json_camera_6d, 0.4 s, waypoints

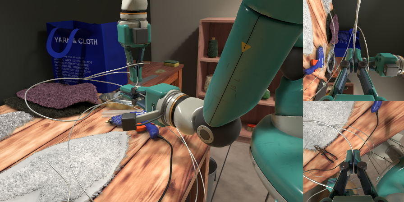R -42 -65 663, 1 92 38, 89 -18 42, 0. L -52 -21 564, -68 -25 69, -1 -94 -35, 1. Camera 446, -2 -93 -37
{"right": {"position": [-0.042, -0.065, 0.663], "rotation": [-0.456, -0.336, 0.824, 0.890, -0.182, 0.418], "gripper": 0.000}, "left": {"position": [-0.052, -0.021, 0.564], "rotation": [-0.732, 0.247, -0.635, -0.010, -0.936, -0.353], "gripper": 0.001}}

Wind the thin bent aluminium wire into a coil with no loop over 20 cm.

{"right": {"position": [-0.034, -0.020, 0.684], "rotation": [-0.357, -0.323, 0.876, 0.933, -0.170, 0.318], "gripper": 0.000}, "left": {"position": [-0.057, 0.024, 0.586], "rotation": [-0.805, 0.234, -0.545, -0.044, -0.940, -0.339], "gripper": 0.000}}
